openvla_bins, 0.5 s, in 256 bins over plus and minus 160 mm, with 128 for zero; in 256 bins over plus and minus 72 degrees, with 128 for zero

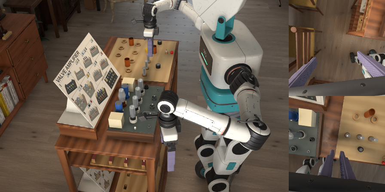R 35 -238 1857, 3 76 64, 18 -64 75, 18. L 86 215 1259, 4 76 65, -13 -64 76, 128. Base. Camera 1233, -4 -76 -65

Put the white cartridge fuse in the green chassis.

158 103 212 128 128 128 36 128 128 128 128 128 128 255 128 128 128
